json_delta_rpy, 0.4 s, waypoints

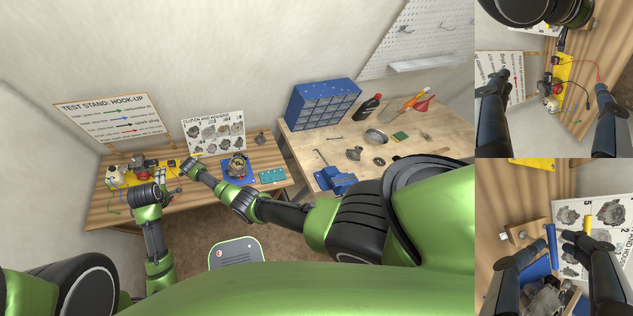R 613 134 976, 73 1 -68, 68 1 73, 24, tips 0 -21 146, 12 20 147, -12 20 147. L 447 248 1147, 76 5 -64, -64 -5 -76, 126, tips 0 75 145, 12 -74 147, -12 -74 147. Base. Head -12 58. Camera 101 -13 1834, 52 -11 -85, -21 -98 0

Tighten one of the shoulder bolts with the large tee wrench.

{"right": {"position": {"x": 1.3, "y": -0.2, "z": -1.6}, "grip": 0.12, "thumb": {"thumb_x": 0.0, "thumb_y": 5.0, "thumb_z": 0.0}, "index": {"index_x": 0.0, "index_y": -4.5, "index_z": 0.0}, "middle": {"middle_x": 0.0, "middle_y": -4.5, "middle_z": 0.0}}, "left": {"position": {"x": -0.6, "y": -0.5, "z": 0.3}}, "base": {"forward": -0.3, "left": 0.1, "turn_left": 0.0}}
